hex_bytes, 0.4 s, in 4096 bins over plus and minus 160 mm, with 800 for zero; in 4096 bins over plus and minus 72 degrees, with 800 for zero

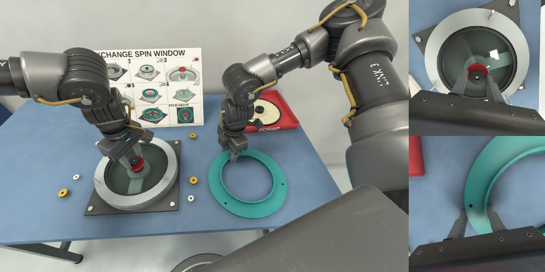R 91 515 373, 0 100 0, 47 0 -88, 44. L -219 447 302, 0 100 0, -47 0 -88, 39. Base. Camera 528, 0 74 67, 100 0 0

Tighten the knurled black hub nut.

800800800800800800AF58067FC7FC7FC8032C7A59800800800
